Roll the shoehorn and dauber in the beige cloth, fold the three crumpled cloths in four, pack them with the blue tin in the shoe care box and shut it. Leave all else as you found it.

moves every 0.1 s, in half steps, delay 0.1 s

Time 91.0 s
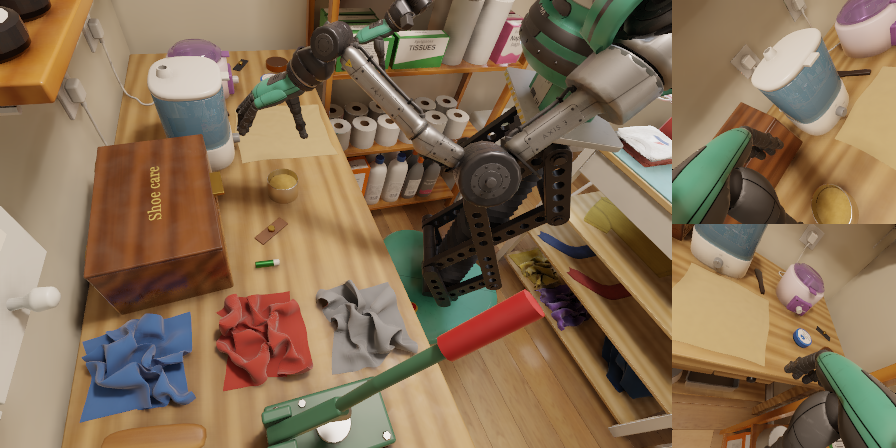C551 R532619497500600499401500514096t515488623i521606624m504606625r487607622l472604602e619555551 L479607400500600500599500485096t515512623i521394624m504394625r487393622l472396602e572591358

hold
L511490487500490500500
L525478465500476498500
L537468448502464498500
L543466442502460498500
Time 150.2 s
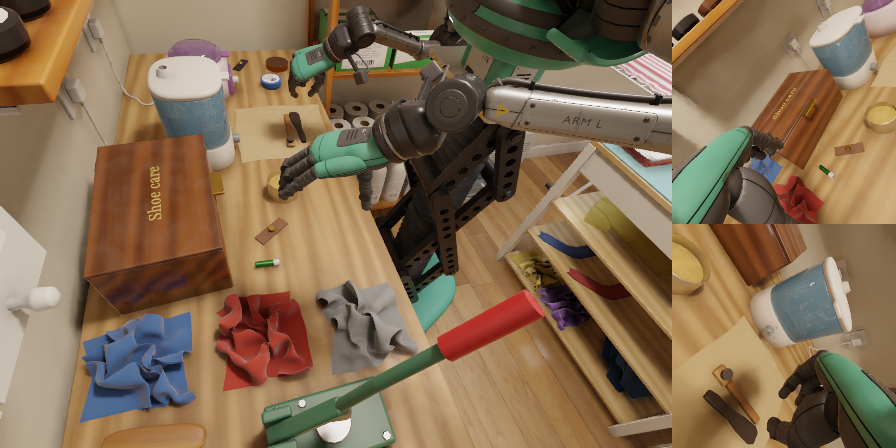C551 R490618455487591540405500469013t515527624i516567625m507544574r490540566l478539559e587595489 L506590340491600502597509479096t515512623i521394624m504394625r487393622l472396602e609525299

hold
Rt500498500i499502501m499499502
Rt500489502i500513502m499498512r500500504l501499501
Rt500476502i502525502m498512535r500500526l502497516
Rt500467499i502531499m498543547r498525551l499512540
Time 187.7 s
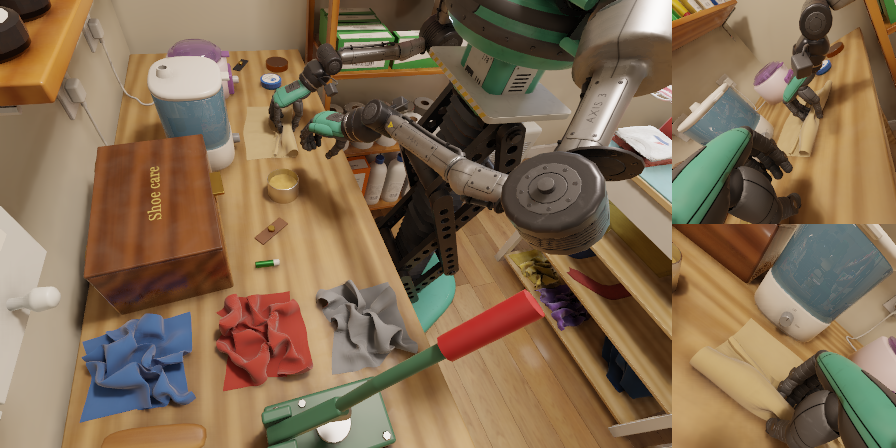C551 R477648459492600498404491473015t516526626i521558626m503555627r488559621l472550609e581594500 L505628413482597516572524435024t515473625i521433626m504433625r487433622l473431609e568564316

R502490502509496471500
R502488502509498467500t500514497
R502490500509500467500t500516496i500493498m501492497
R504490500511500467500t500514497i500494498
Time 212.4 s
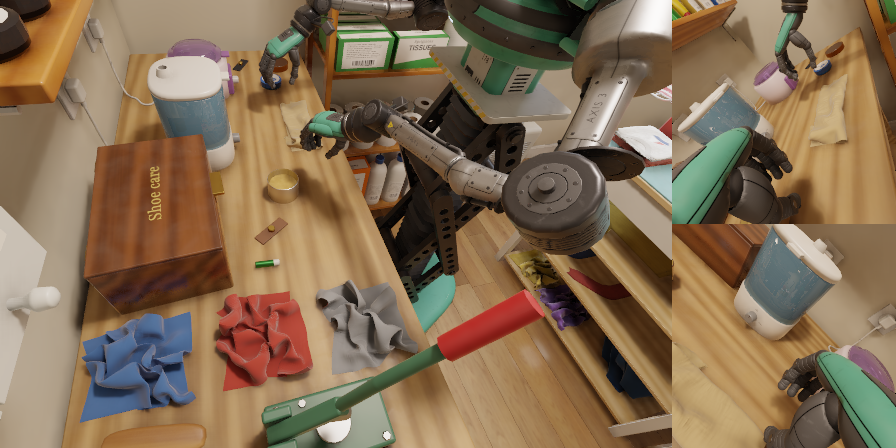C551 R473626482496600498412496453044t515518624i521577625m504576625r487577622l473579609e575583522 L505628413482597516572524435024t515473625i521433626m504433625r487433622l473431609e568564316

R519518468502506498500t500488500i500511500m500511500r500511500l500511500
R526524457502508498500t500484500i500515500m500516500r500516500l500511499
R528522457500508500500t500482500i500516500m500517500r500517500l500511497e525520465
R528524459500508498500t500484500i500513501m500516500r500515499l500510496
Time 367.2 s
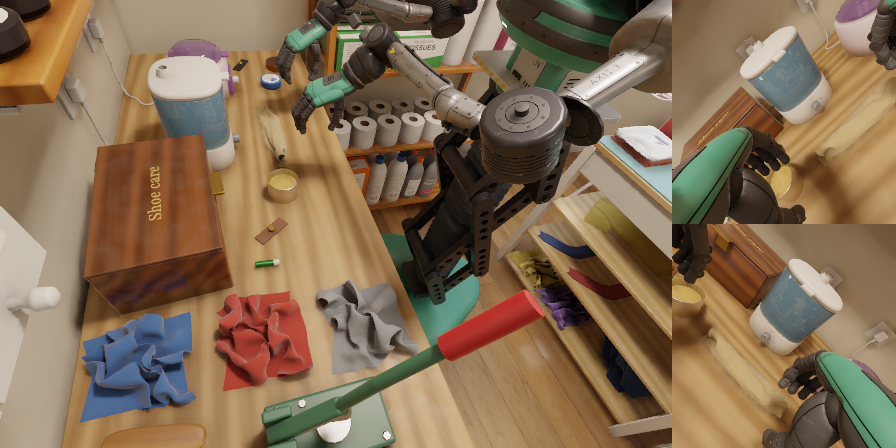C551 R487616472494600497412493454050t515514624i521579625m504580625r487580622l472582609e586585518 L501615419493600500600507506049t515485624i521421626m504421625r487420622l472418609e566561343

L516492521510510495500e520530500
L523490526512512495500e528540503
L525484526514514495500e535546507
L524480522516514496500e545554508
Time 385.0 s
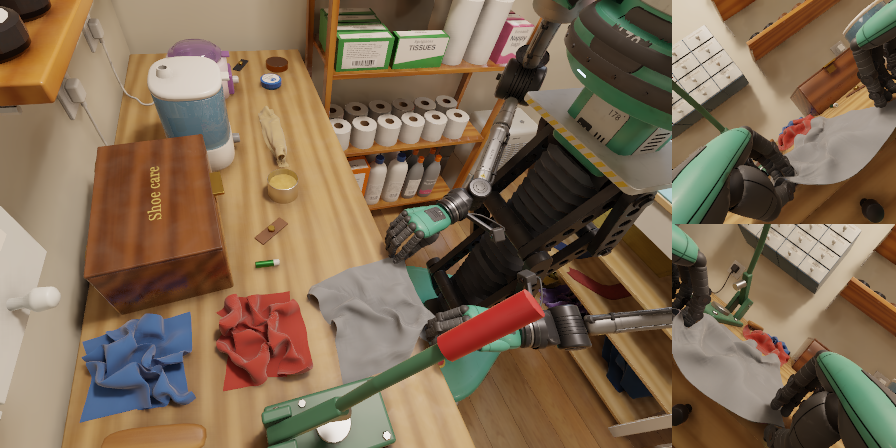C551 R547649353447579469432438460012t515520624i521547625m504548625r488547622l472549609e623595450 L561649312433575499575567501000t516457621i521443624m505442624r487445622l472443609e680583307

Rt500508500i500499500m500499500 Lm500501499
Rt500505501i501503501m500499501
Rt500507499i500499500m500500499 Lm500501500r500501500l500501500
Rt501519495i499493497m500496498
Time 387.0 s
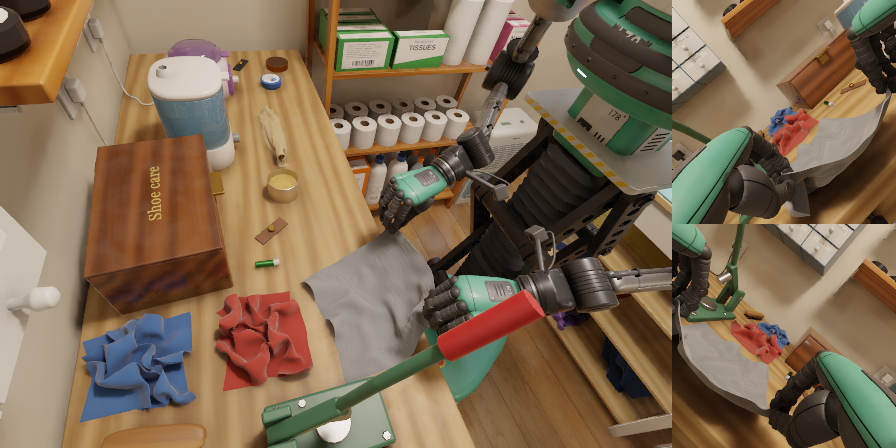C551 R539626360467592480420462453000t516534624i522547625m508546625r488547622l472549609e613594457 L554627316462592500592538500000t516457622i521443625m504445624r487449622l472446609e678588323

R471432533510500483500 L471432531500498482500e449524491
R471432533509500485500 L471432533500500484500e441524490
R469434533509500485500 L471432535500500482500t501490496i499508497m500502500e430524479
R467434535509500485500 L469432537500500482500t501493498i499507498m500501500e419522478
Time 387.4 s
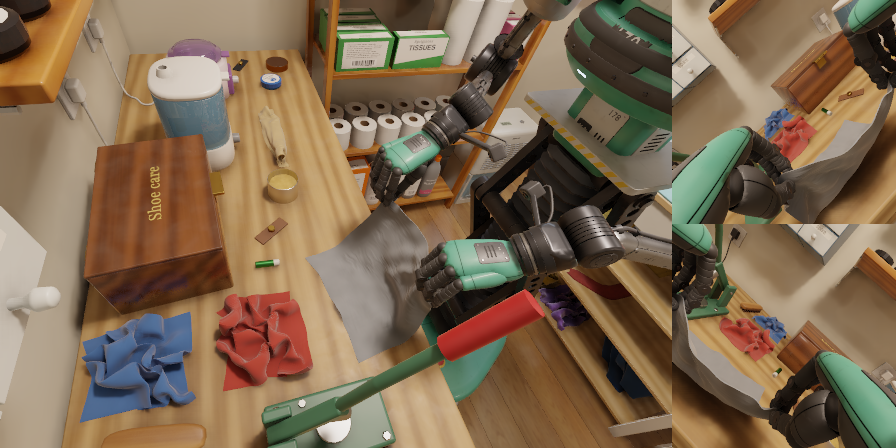C551 R534613366477596486417473451000t516534624i522547625m508546625r488547622l472549609e603593459 L548614322473596500596527501000t516457622i521444625m504445624r487449622l472446609e666593321

R468430541509500485500 L468430543500500482500t501491497i499507497e407518471
R467426551509500485500 L467428553500500482500t501488496i499509497m500502499l501501500e394514480
R466424560510500483500 L468426559500500482500t502485494i499511496m500503499e379506475
R466424562510500483500 L466426564500500482500t502483492i499513495m500504498e371496478
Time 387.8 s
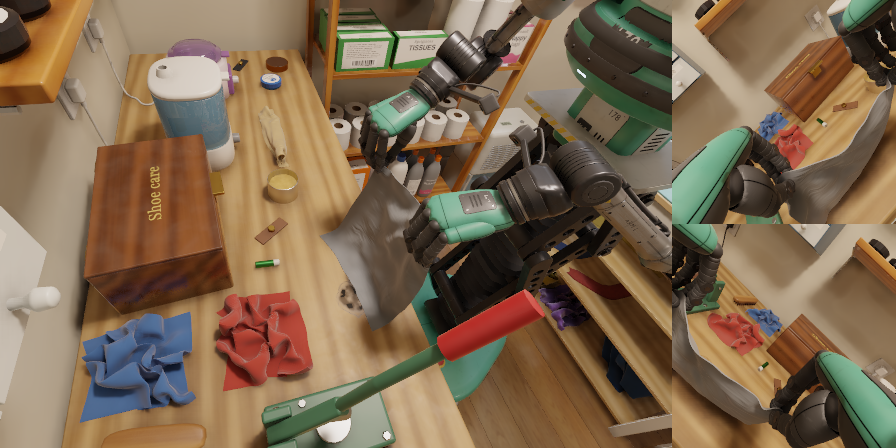C551 R528599376487599492415485449000t516534624i522547625m508547625r488547622l472549609e593590460 L542599332485599499599515501000t515456623i521443626m504445624r487449622l473447609e646596316

R474442547507500487500 L475444549501500486500t503480491i499515494m500506498r500501500e398490482
L488470523t503478489i499516493m500506497e447492491
R498494504
Lt502486494i500512496m500504499l500501500
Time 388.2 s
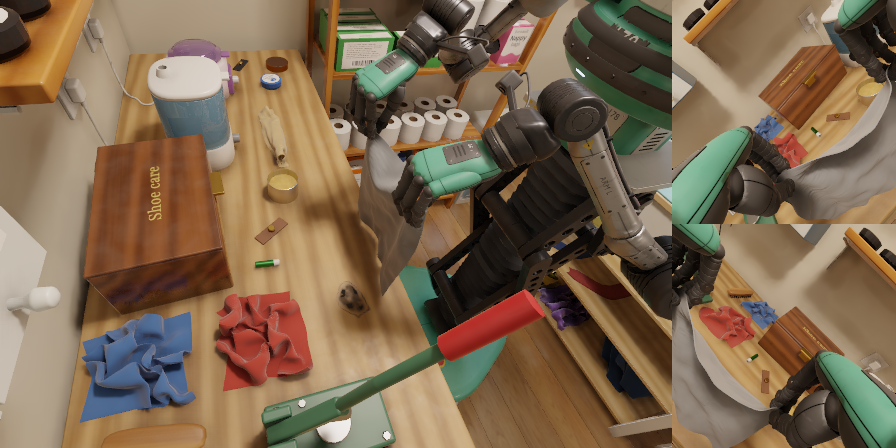C551 R525591382493600495414491449000t516534624i522547625m508547625r488547622l472549609e587588460 L539592339492600499600508501000t515455622i520443626m504446624r487450622l473447609e632594313

Lt501493498i500509498m501502500
hold
Lt501492497i499509497r500501500l500501500
R498502500 L496500500t501491497m500503499
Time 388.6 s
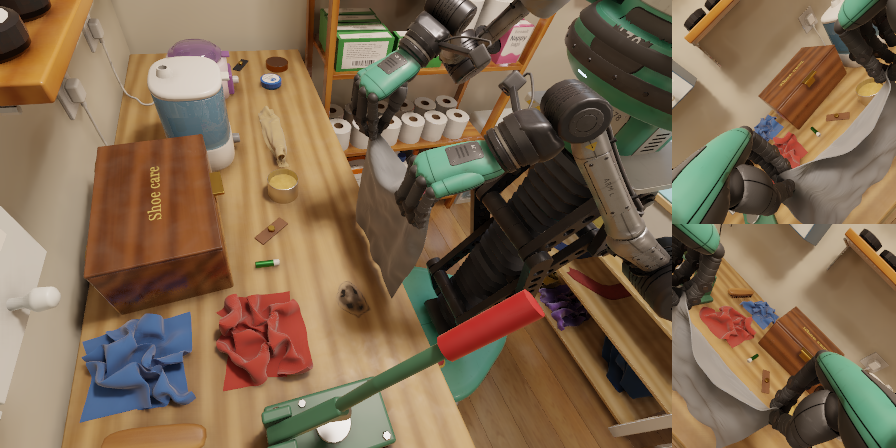C551 R525591382493600495414491449000t516534624i522547625m508547625r488547622l472549609e587588460 L539592338491600500600509501000t515456623i521444626m504446625r487450622l473448609e632595313

R498502500
L498500500r500501500l500501500
hold
Li500510497
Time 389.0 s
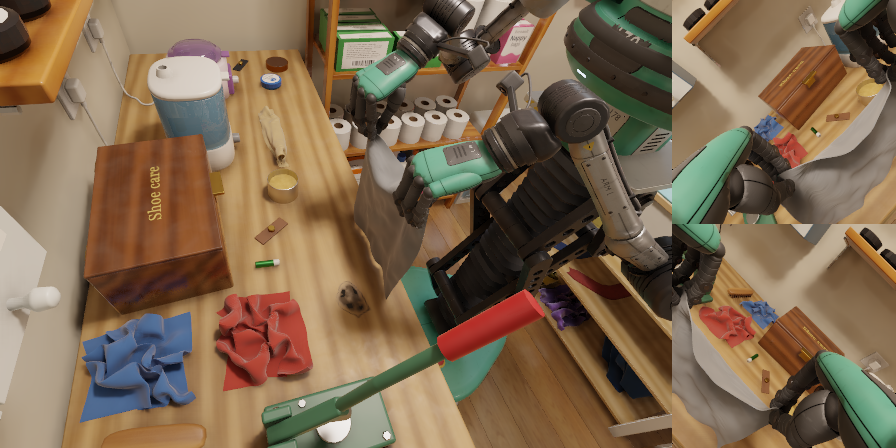C551 R525592382493600495414491449000t516534624i522547625m508547625r488547622l472549609e587588460 L539592338491600500600509501000t515456623i521444626m504446625r487451622l473449610e632594314

hold
hold
Lt501490496r500501500
Lm500503498l500501500
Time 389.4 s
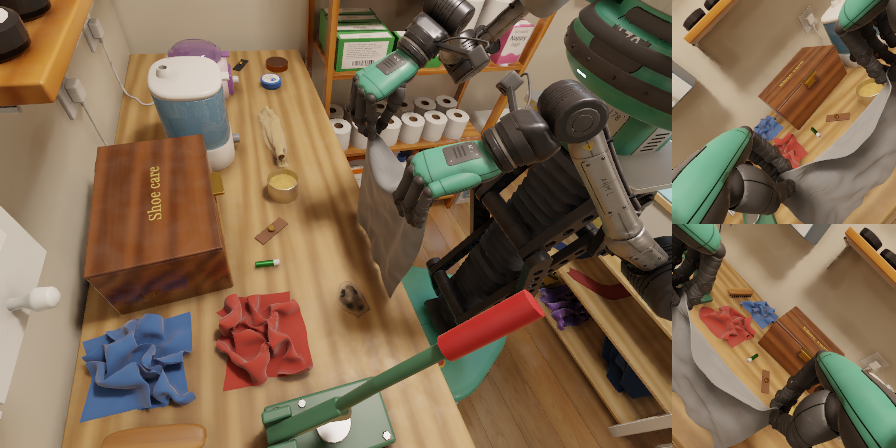C551 R525592382493600495414491449000t516534624i522547625m508547625r488547622l472549609e587588460 L539592338491600500600509501000t515456623i522444626m504447625r487451622l473449609e632594314

hold
hold
hold
hold
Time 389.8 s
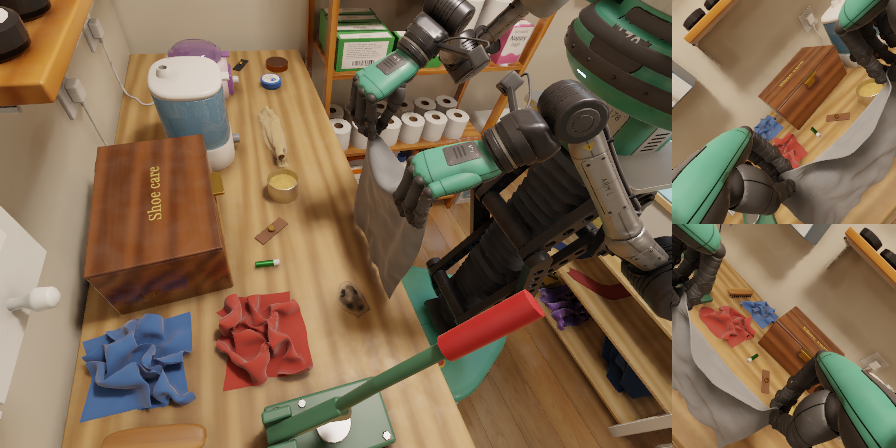C551 R525592382493600495414491449000t516534624i522547625m508547625r488547622l472549609e587588460 L539592338491600500600509501000t515456623i522444626m504447625r487452622l473450609e632595314

hold
hold
hold
hold
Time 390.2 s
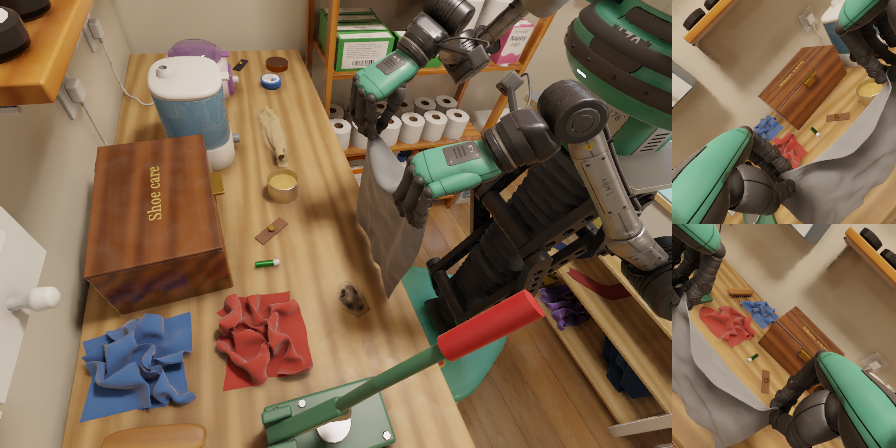C551 R525592382493600495414491449000t516534624i522547625m508547625r488547622l472549609e587588460 L539592338491600500600509501000t515456623i522444626m504447625r487452622l473450609e632594314

hold
hold
hold
hold
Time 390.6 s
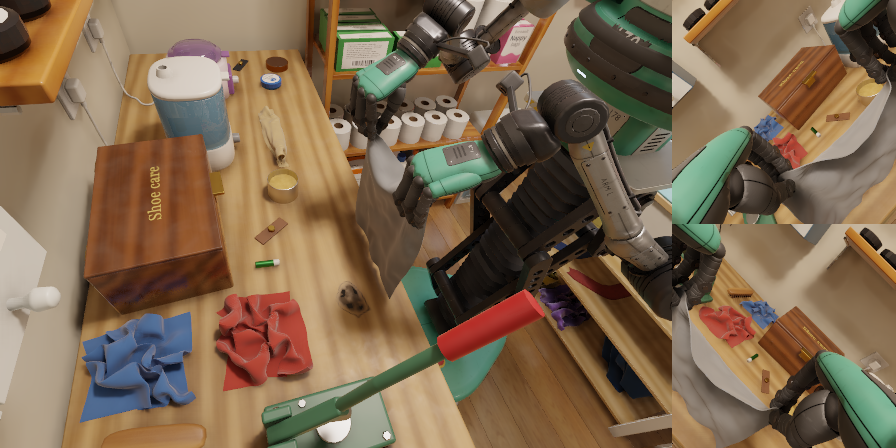C551 R525592382493600495414491449000t516534624i522547625m508547625r488547622l472549609e587588460 L539592338491600500600509501000t515456623i522444626m504447625r487452622l473450609e632594314

hold
hold
R510526503 L512526503
R519552506 L520552504
R508560503502500498500 L508560501500500498500t501488496i498510496m501503499
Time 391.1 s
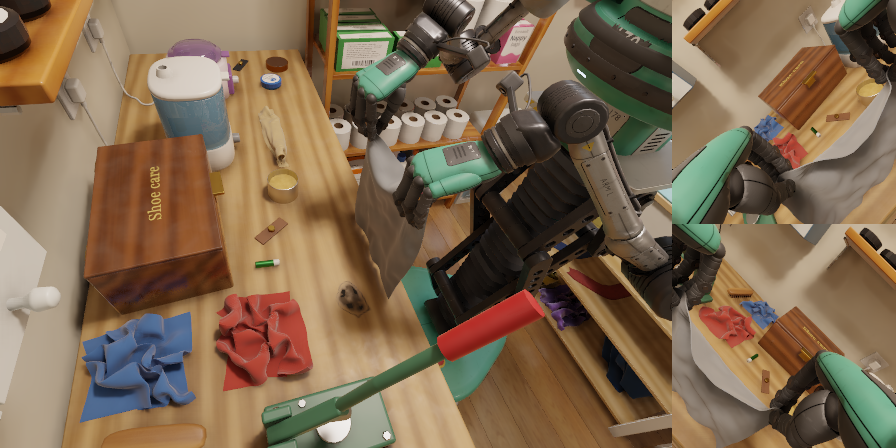C551 R526595383493600495414491449000t516534624i522547625m508547625r488547622l472549609e591589462 L540596339492600500600508501000t515456623i522444626m504447625r487452622l473450609e637595313

R485550495 L485550495500500498500t501490496
R461548488502500498500 L461548488
R444554483 L444554483500500498500
R436558482502500498500 L434558482500500496500t501489495
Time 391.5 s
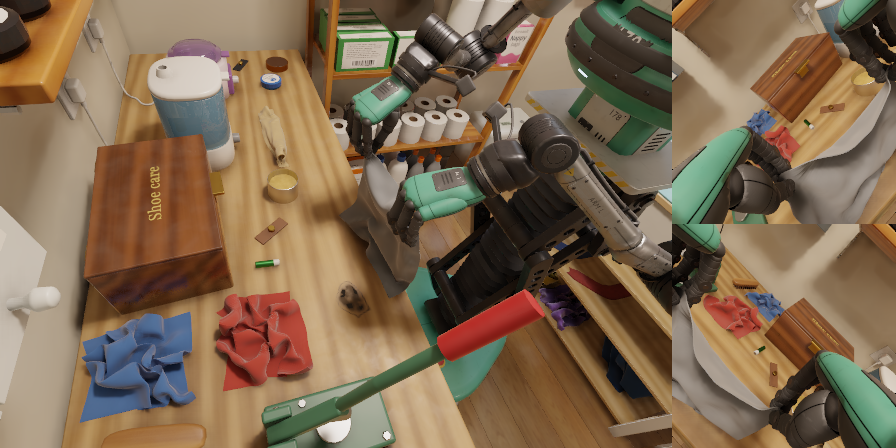C551 R522606382494600496414493449000t516534624i522547625m508547625r488547622l472549609e590589461 L537606338493600500600507501000t515456623i521444626m504447625r487452622l473450609e636595313

R436562482502500498500 L434560482t502486494i499512495m500504498
R436562482502500498500 L434562482502500496500t502483493i499513495m500505498e457492492
R436562480502500498500 L436562482t502480491i499515494m500506497e452486480
R436562482 L436562480500500498500t503478490i499516493e452484482
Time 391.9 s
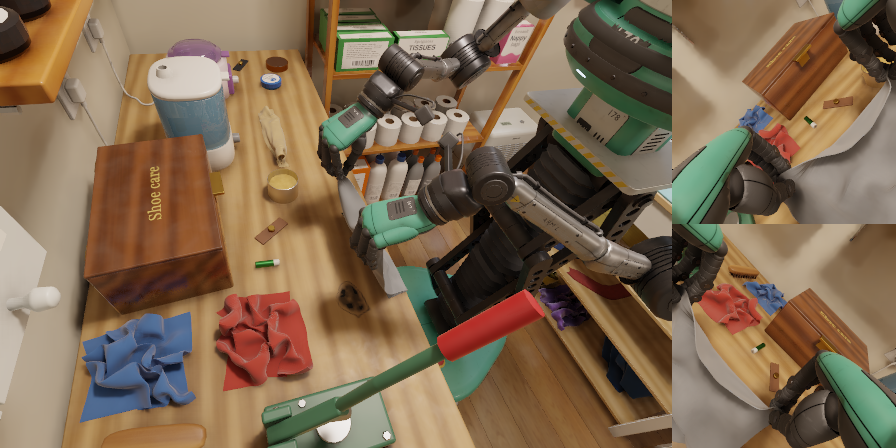C551 R509618378496600498414496449000t516535624i522547625m508547625r488547622l472549609e584589454 L523619334496600500600504501000t515456623i521444626m504447625r487452622l473450609e627593312

R440558482 L440558482t503476488i499518492m501507496
R463538489500500500500 L461538490
R485516495 L485516495i497517493m501507497
L500500500
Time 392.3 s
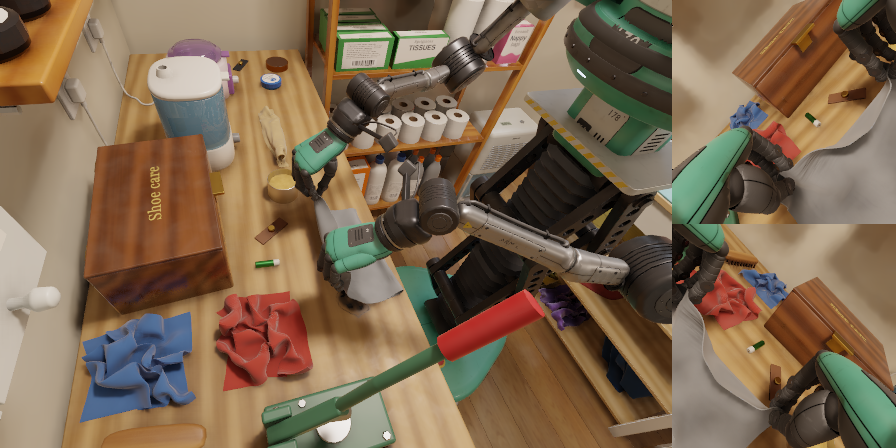C551 R499628375498600499414497449000t516535624i522547625m508547625r488547622l472549609e581588449 L514629331497600500600503501000t516454623i526446626m504447625r487452622l473450609e621591311

Lt501484493i494511495m500505498
Lt501492497i495507497m500503499
hold
R498500500 Li498509497
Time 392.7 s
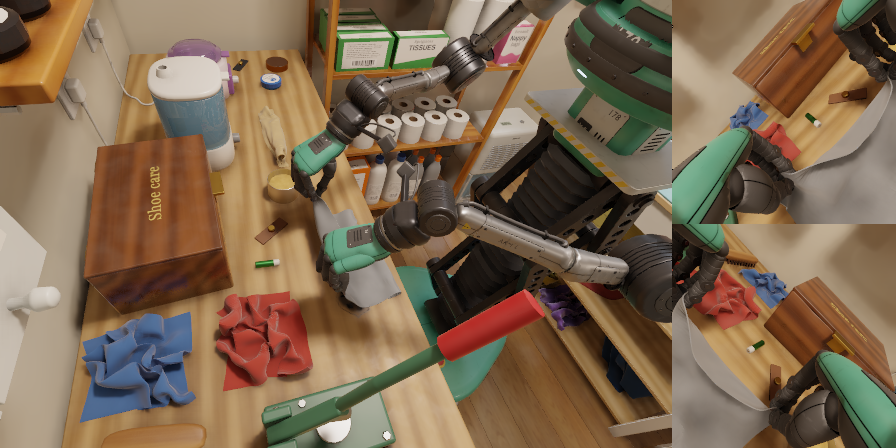C551 R500628375497600498414497449000t516535624i522547625m508547625r488547622l472549609e581589449 L514628331497600500600503501000t514454622i522445626m504447625r487452622l473450609e622591311

Lt502492497
hold
hold
hold
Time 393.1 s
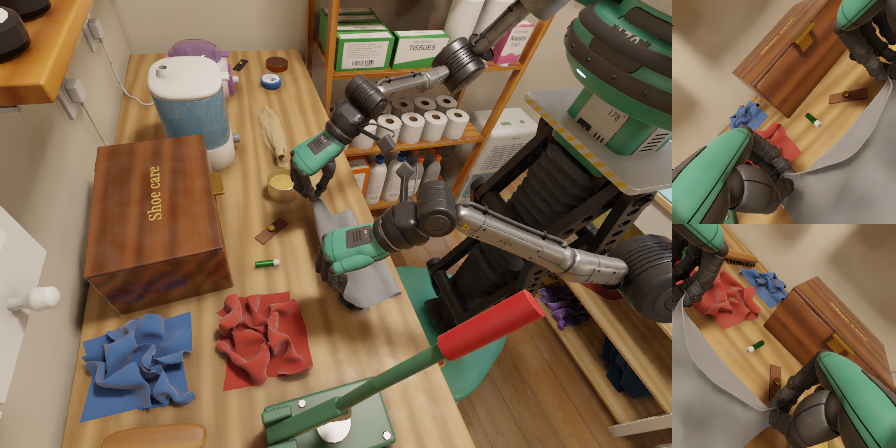C551 R499628375497600498414497449000t516535624i522547625m508547625r488547622l472549609e581589449 L514629331497600500600503501000t514454623i522445626m504447625r487452622l473450609e622591311

hold
R516502504 L516502504
R535506509 L533506509
R550512515500500498500 L549512513500500498500
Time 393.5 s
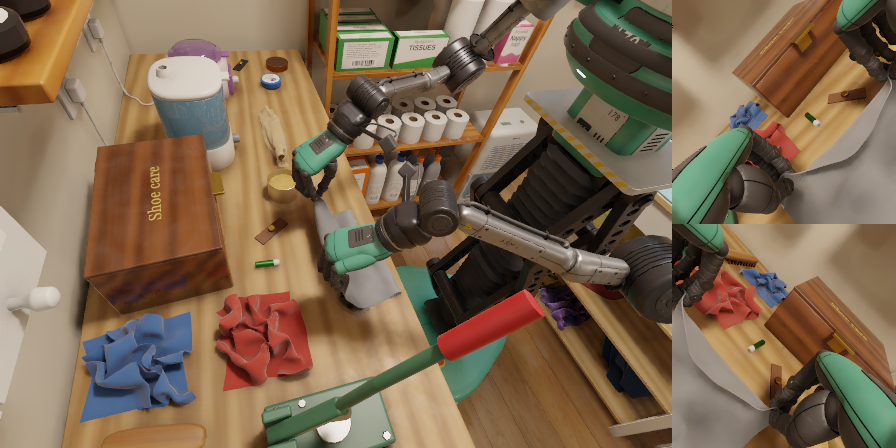C551 R502629376497600498414497449000t516535624i522547625m508547625r488547622l472549609e583589451 L517629332497600499600503501000t514454623i522445626m504447625r487452622l473450609e624592311

R556516517502500496500 L556516517502500496500
R558526517 L560526516501500494500
R556532515504500496500 L556532515
R537524511 L535524511500500496500
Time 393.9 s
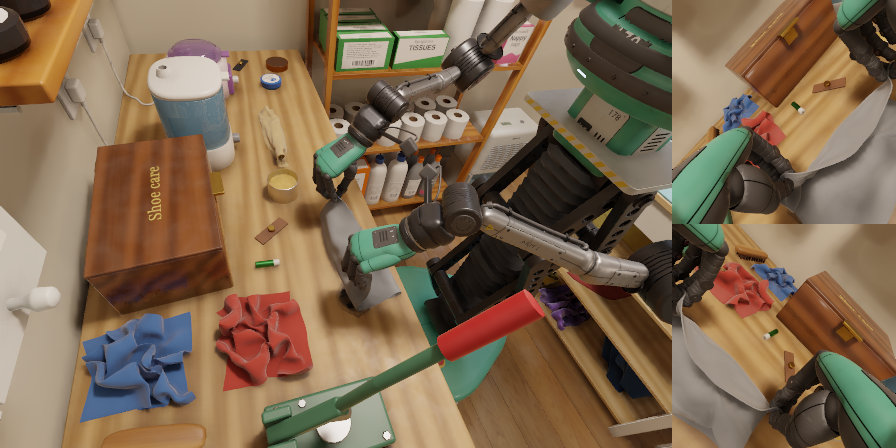C551 R514633379499600499414499449000t516535624i522547625m508547625r488547622l472549609e591591456 L528634335499600500600501501000t514454623i522445626m504447625r487452622l473450609e634594311

hold
L500500500
hold
hold
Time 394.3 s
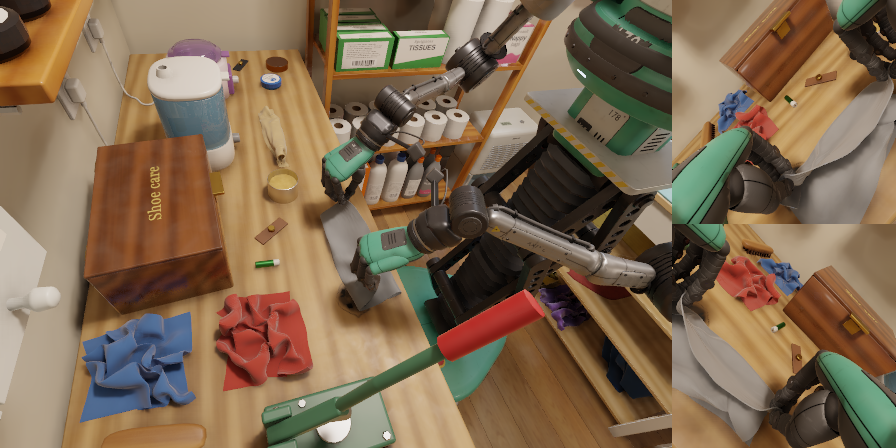C551 R515634380500600500414500449000t516535624i522547625m508547625r488547622l472549609e592591456 L530635336500600500600500501000t514454623i522444626m504447625r487452622l473450609e635594312

hold
L502500500
R502498500 L504500500
R502498498
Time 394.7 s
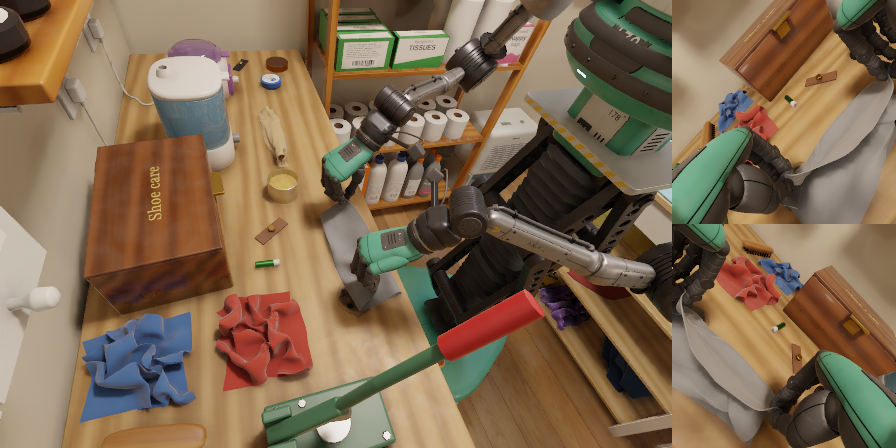C551 R516634380500600500414500449000t516535624i522547625m508547625r488547622l472549609e592591456 L530635336500600500600500501000t514454623i522444626m504447625r487452622l473450609e635594311

R502498500
L500498500
hold
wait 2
R467482489498500502500 L465482491500500502500
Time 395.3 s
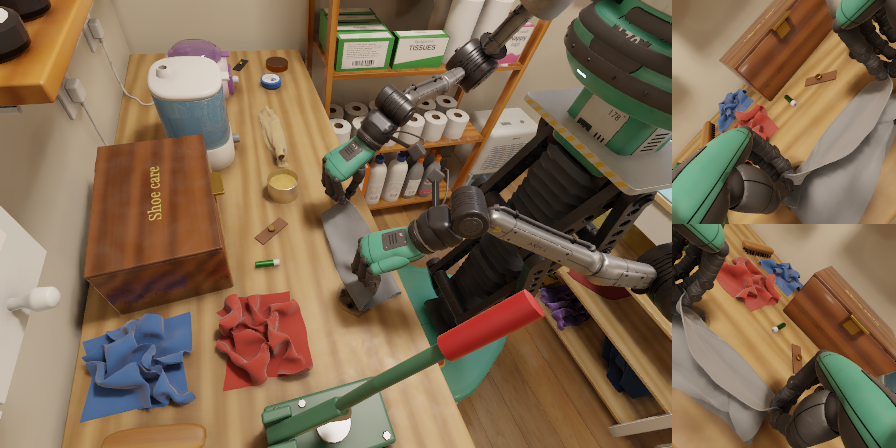C551 R516634380500600500414500449000t516535624i522547625m508547625r488547622l472549609e592591456 L530635336500600500600500501000t514454623i522444626m504447625r487452622l473450609e636594311

R432468480 L432466480500500504500
R405468473496500504500 L407468473501500506500t502490496i499510496
R405484475 L405484473t502492497
R416496478498500504500 L415496476501500506500t502490496e430472483
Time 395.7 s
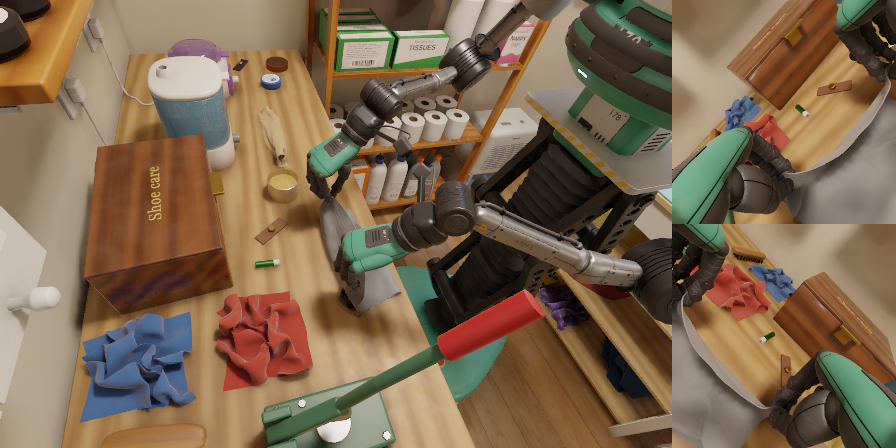C551 R503629376498600498414498449000t516535624i522547625m508547625r488547622l472549609e581589449 L517630332498600500600502501000t514454623i522445626m504447625r487452622l473450609e622592312

R430500481497500506500 L430500481t502487495i498512496m501504498e442472477
R446502485 L448504481t503485493i498513495m501505497e454476484
R459502488 L457502488500500504500t503482492i498515494m501506497e461480494
R475500492 L473500495t504479490i498516493m501507497e477486494
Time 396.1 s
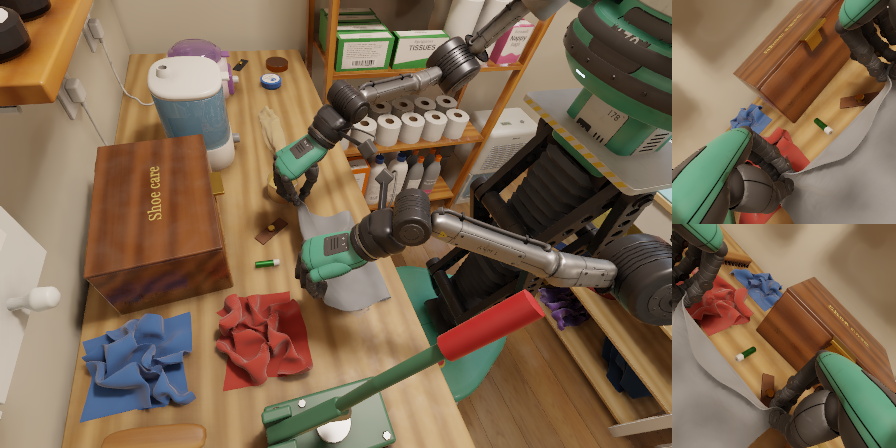C551 R489629372496600497414495449000t516535624i522547625m508547625r488547622l472549609e574586442 L503630328496600500600504501000t514454623i522445626m504447625r487452622l473450609e611587309

R490502497 L490500497t503487494i498512495m500505497
Lt502492497i498509496m500504498
Lt502491496i499510496
Lt502492497
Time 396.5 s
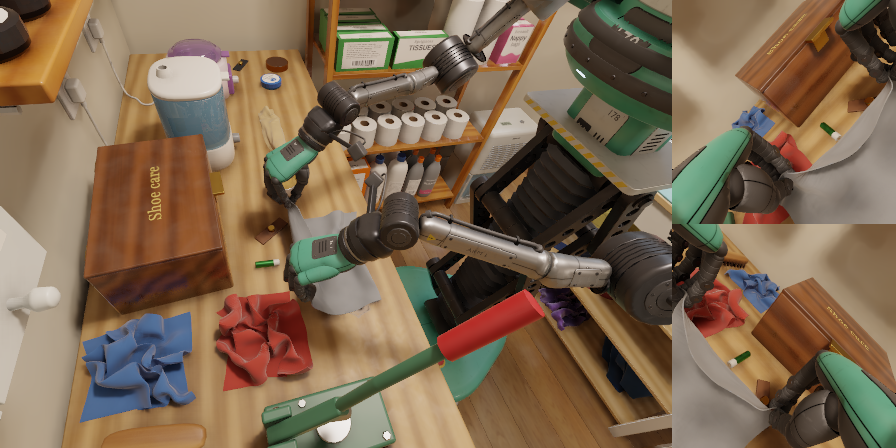C551 R487630371496600497414495449000t516535624i522547625m508547625r488547622l472549609e573585441 L501631327495600500600505501000t514453622i521444626m503447625r487452622l473450609e611586308

hold
Lt502492497
R498500500
hold
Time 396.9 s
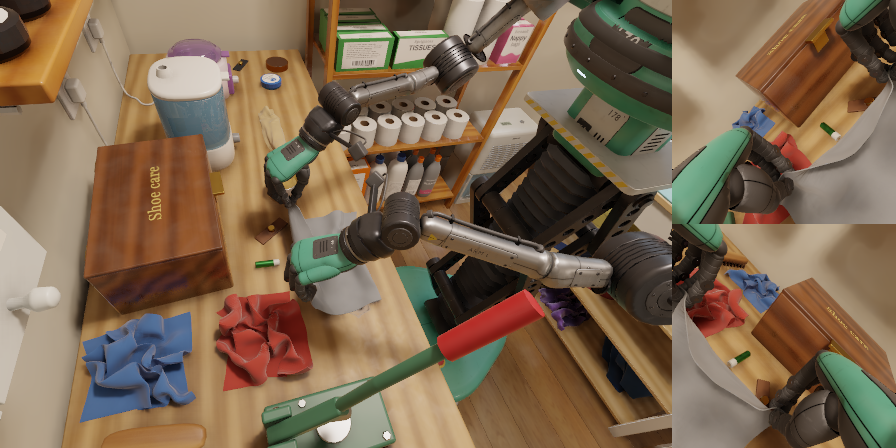C551 R487630371495600497414494449000t516535624i522547625m508547625r488547622l472549609e573585441 L501631327495600500600505501000t514454622i522444626m504447625r487452622l473450609e611586308

hold
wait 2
R523486508502500498500 L523486508500500498500
R548474514504500496500 L546474514500500496500
R566472520 L566474518499500494500
